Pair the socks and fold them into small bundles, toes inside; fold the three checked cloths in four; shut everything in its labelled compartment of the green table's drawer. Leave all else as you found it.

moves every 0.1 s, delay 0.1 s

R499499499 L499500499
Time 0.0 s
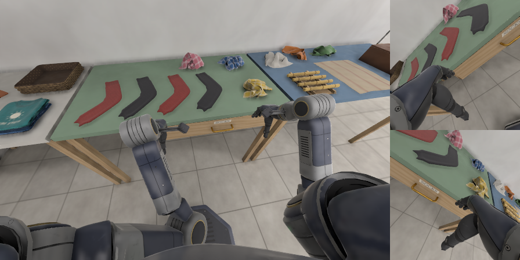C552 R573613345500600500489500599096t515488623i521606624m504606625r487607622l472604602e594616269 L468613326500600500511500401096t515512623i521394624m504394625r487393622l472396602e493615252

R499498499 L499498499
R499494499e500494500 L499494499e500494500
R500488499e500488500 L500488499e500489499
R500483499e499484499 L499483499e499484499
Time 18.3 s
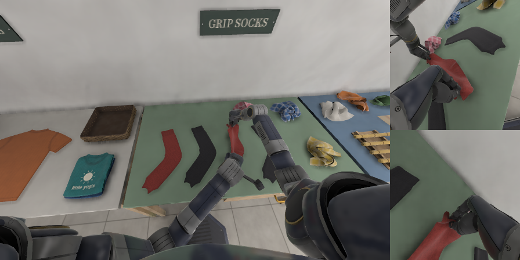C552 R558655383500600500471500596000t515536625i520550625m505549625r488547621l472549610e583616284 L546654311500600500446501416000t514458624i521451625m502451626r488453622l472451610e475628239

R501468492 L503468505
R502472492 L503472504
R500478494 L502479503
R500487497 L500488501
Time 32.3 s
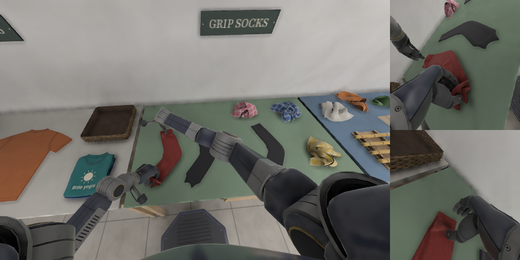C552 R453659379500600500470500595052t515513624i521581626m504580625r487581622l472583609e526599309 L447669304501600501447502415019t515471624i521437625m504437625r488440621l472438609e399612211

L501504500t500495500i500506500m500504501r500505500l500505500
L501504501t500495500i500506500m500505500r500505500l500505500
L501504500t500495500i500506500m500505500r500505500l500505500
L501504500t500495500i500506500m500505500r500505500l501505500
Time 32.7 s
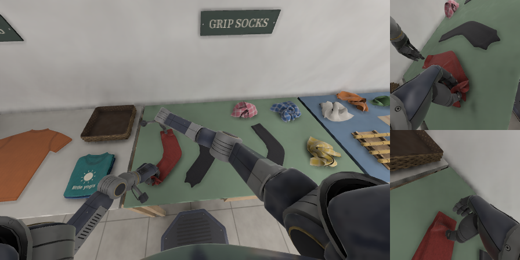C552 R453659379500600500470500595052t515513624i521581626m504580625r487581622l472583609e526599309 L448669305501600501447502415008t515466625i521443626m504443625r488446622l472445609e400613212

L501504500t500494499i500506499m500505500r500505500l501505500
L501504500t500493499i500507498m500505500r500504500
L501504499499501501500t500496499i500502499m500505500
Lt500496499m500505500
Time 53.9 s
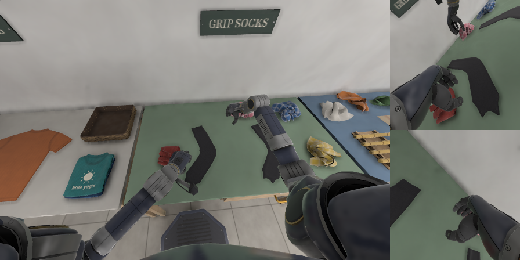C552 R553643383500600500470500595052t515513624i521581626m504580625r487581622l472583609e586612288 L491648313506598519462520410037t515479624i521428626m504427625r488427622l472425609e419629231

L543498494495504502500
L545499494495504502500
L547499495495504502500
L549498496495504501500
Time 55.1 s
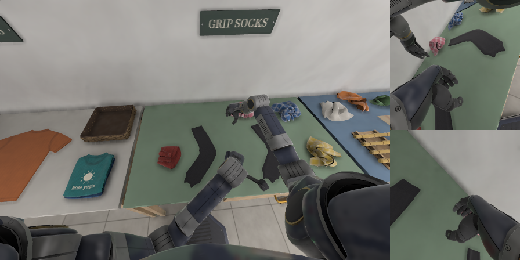C552 R553643383500600500470500595052t515513624i521581626m504580625r487581622l472583609e586612288 L544648308499600500449500414037t515479624i521428626m504427625r488427622l472425609e475628240

hold
hold
B500494500
B500483500
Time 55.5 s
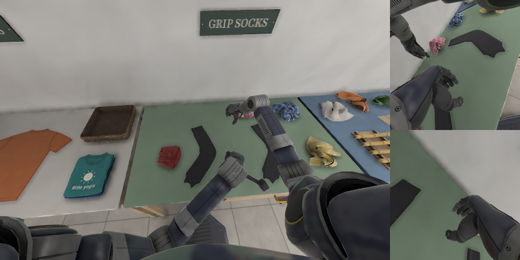C552 R553643383500600500470500595052t515513624i521581626m504580625r487581622l472583609e586612288 L544648308500600500449500414037t515479624i521428626m504427625r488427622l472425609e475628240

B500471500
L504501500 B501461500
B501453500
B500448500
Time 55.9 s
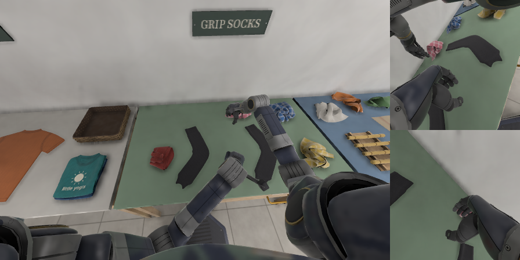C552 R554643383500600500470500595052t515513624i521581626m504580625r487581622l472583609e584612288 L544648308500600500449500414037t515479624i521428626m504427625r488427622l472425609e473628240

B500446500
B501447500
B501450500
B501456500
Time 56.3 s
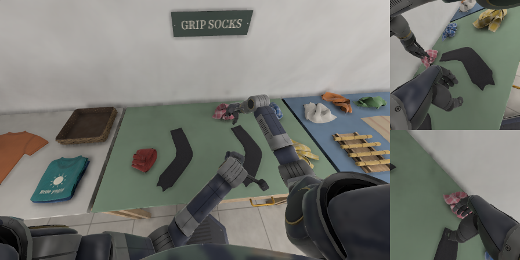C552 R553643383500600500470500595052t515513624i521581626m504580625r487581622l472583609e583612287 L544648308500600500449500414037t515479624i521428626m504427625r488427622l472425609e471628240

B500464500
B500475500
B500487500
hold
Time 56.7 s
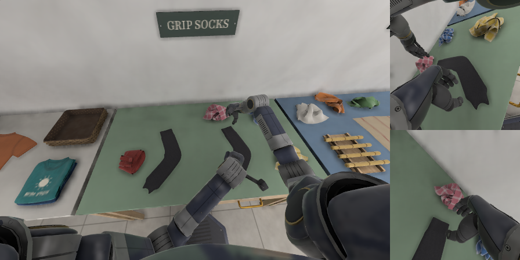C552 R552643383499600500470500595052t515513624i521581626m504580625r487581622l472583609e583612287 L543648308500600500449500414037t515479624i521428626m504427625r488427622l472425609e472628240

hold
hold
hold
hold
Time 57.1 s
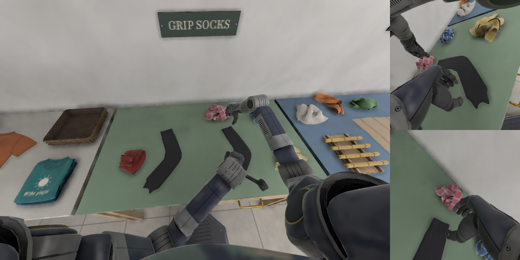C552 R553643383500600500470500595052t515513624i521581626m504580625r487581622l472583609e587612288 L544648308500600500449500414037t515479624i521428626m504427625r488427622l472425609e475628240

hold
hold
hold
R499509499t500504500i500496500m500496500r500496500l500496500 L500506496t500498500i500501500r500502500l500502500
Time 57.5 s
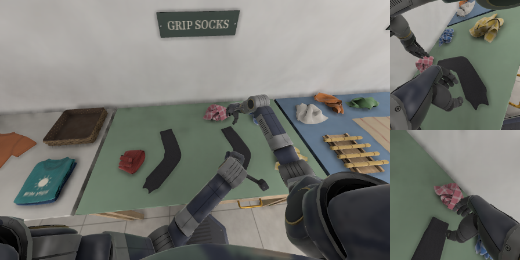C552 R553643383500600500470500595052t515513624i521581626m504580625r487581622l472583609e586612288 L544648308500600500449500414037t515479624i521428626m504427625r488427622l472425609e474628240

R501520499500499500500t500505500i500490500m500495500r500495500l500495500 L503514492t500494499i500503499m500501500
R502530498500498500500t500505500i500495500m500495500r500495500l500495500 L505522490500501500500t500498500i500502500m500502500
R501534498500497500500t500505500i500494500m500495500r500495500l500495500 L505526489t500496500i500502500m500501500
R500533498500497500500t500504500m500495500r500495500l500495500 L503525490500501500500t501493499i500504500m500501500
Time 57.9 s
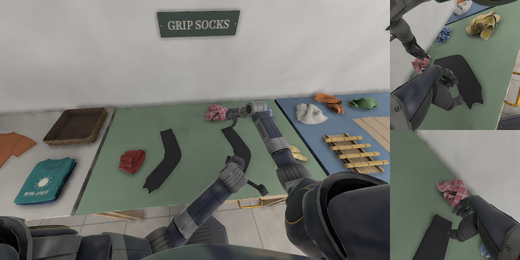C552 R554653383500600500468500595041t515518625i521574626m504575625r487575622l472577609e584615286 L545655305500600500448500414031t515476624i521430625m504429625r488429622l472427609e472629239

R500528499501498499500t500504500 L502522493t500501500i500499500
R500523499501499499500t500503500i500497500m500499500 L500520496i500498500
R499519499t501509498i500495499m500498499 L500517498
R499515498t500501500i500500499m500499500 L499515499
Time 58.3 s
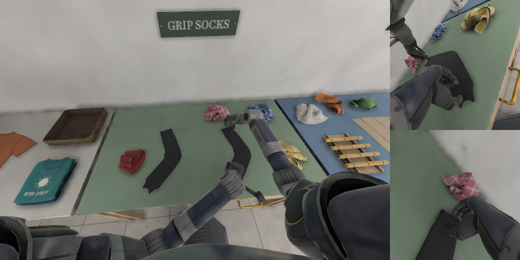C552 R554665383500600500465500594032t515523625i521569626m504571625r487571622l472573609e582617284 L546665303500600500448500415031t515475624i521430625m504429625r488429622l472427609e469630238

R500512499i500502500 L499512499
R499507499m500501501 L499508499
R499503499 L499505499
Rm500501500
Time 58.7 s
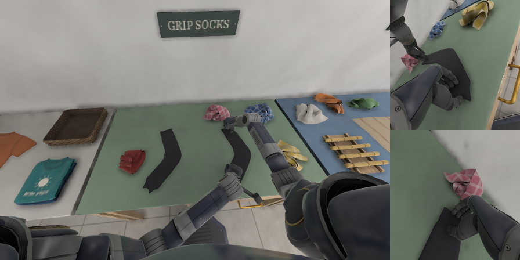C552 R554670383500600500465500594030t515524624i521569625m504570625r487571622l472573609e581618283 L546670303500600500448500415032t515476624i521429625m504429625r488429622l472427609e467631238

hold
hold
R500502497t500505500i500496500m500496500r500495500l500495500e503499500 L500501500t500496500i500504500m500504500r500506500l500505500
R500502496 L500501501
R500502495i500496500m500496500r500495500l501495500 L501501502t500496500i500504500m500504500r500506500l501505500
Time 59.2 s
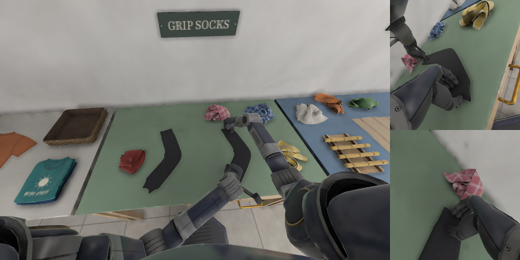C552 R554670383500600500465500594029t515525624i521569625m504569625r487570622l472572609e581618283 L547670303500600500448500415030t515476624i521431625m504430625r488431622l472428609e467631239

R500502495t500505500i500496500m500496500r500494500l501494500 L501501502t500496500i500504500m500504500r500506500l501506500
R501502496i500496500m500496500 L500501502i500504500m500504500r500506500
R501502495t500504500i500496500m500496500r500494500l500495500 L500501501t500496500i500504500m500504500r500506499l500505500
R501502495t500505500i500496500m500496500r500494500l500495500 L500501501t500496500i500504500m500504500r500506499l500505500
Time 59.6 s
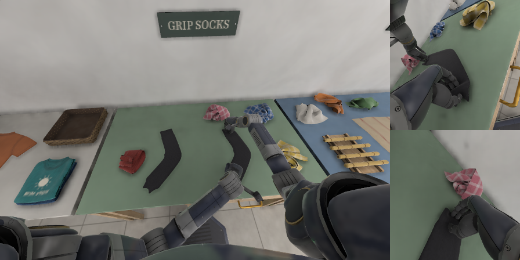C552 R555669382500600501465500594018t515530624i521564625m504563625r487562622l473564609e582619282 L547670304500600500448500415019t515470624i521436625m504436625r488439622l473436609e469630239

R500502495t500504500i500496500m500496500r500494500l500495500 L501501502t500496500i500504500m500504500r500506500l500505500
R500502495t500504500i500495500m500496500r500494500l500495500 L501501502t500496500i500504500m500504500l500506500
R501502495t500505500i500495500m500496500r500494500l500495500 L500501502t500496500i500504500m500504500r500505500l500506500
R501502495i500495500m500496500r500494500l500495500 L500501502t500496500i500503500m500504500r500505500l500506500
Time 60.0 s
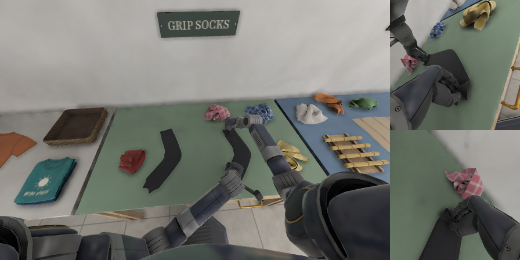C552 R555669381500600501465499594008t515535624i521559625m504559625r487555622l473558609e582619281 L548670305500600500448500415010t515466624i521441625m504441625r488446622l473442609e470630239

R501502495t500504500i500495500m500496500r500494500l500495500 L500501501t500496500i500504501m500504501r500505500l500506500
Rt500505500i500494500m500495500l500495500 L500501500t500495500m500504501r500504500l500505500
Rt500505500i500493499m500495500r500497499l500495500 Lt500495500i500504500m500504500
Rt500506500i500492498m500495500 Lt500494500i500506499m500505500
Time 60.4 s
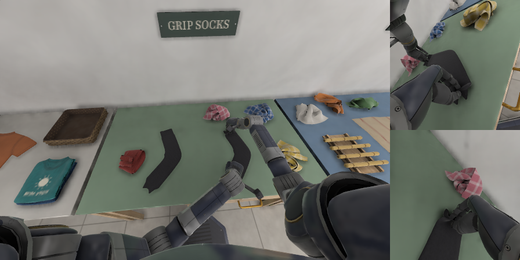C552 R556669380500600501465499594000t515539625i521555626m504554625r487548622l472552609e582620280 L549670306500600500448500415002t515463625i521446626m504446625r488452622l472449610e471630240

Rt500505500i500496499m500494500 Lt500492499i500506499m500506500
Rt500505498i499494498m500498499 Lt500496499
Rt501519493i498485495m501493497 L499501499t501482494i499509497m501504498
R500501498t503533486i498479491m501490494 L499500499t503469487i498516493m501507495
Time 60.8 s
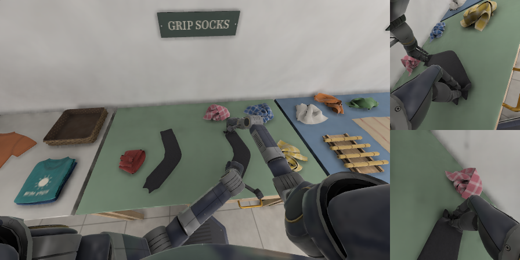C552 R556669380500600501465499594000t515540626i521554627m503551627r487547621l472549609e582620280 L549670306500600500448500415000t515463626i521448626m504450626r488453622l472451610e471629240

R500497498t505540482i497476489m501488494 L499496499t504460481i498520491m501509494
R500492498i498476489 L499491499
R499487499t505538482 L499487499
R498483499 L498484498
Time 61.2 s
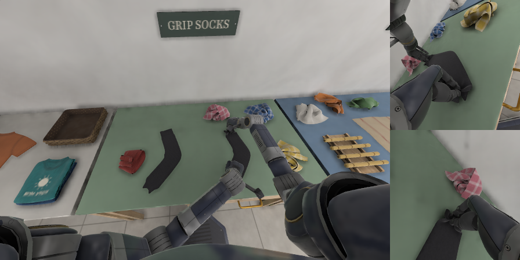C552 R556668379500600500465500594000t515543626i522554627m502549625r487547621l472548609e582620279 L549668306500600500448500415000t514460625i520448626m504450626r488453622l472451610e471629240

R495480499 L496480498
R492477498 L492477498
R489474499 L489475499e502499497
R487472499 L486473499
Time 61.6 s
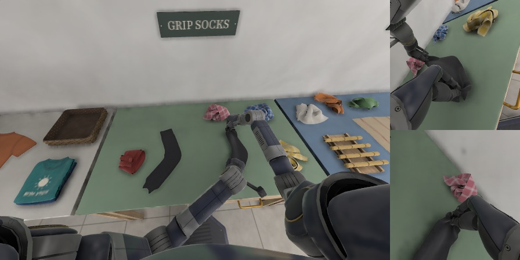C552 R554660379500600500465500594000t514543625i522554627m502549625r487547621l472548609e583619280 L547660306500600500448500415000t515459625i521448626m504449626r488453622l472451610e471629240

R486474498 L487474499
R488478499 L488479499
R492486499 L492486499
R497494499
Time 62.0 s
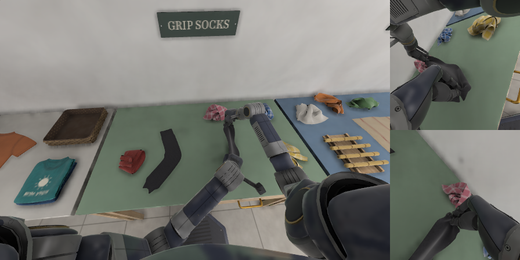C552 R549649379500600500465500594000t514543625i522554627m502549625r487547621l472548609e583617284 L542649306500600500448500415000t515459625i521448626m504449626r488453622l472451610e471629239

hold
hold
hold
hold
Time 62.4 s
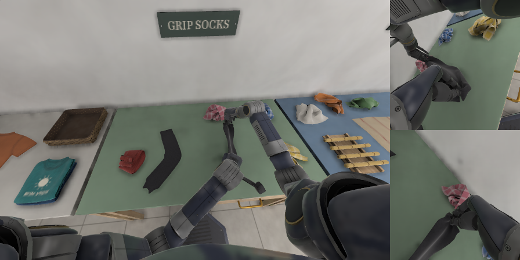C552 R548648379500600500465500594000t514543625i522554627m502549625r487547621l472548609e583616284 L541648306500600500448500415000t515459625i521448626m504449626r488453622l472451610e472629239

hold
hold
hold
hold
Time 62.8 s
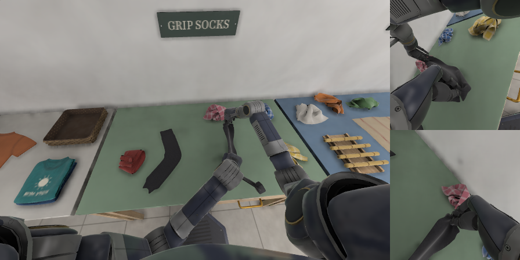C552 R548648379500600500465500594000t514543625i522554627m502549625r487547621l472548609e583616284 L541648306500600500448500415000t515459625i521448626m504449626r488453622l472451610e472629239

hold
hold
hold
hold
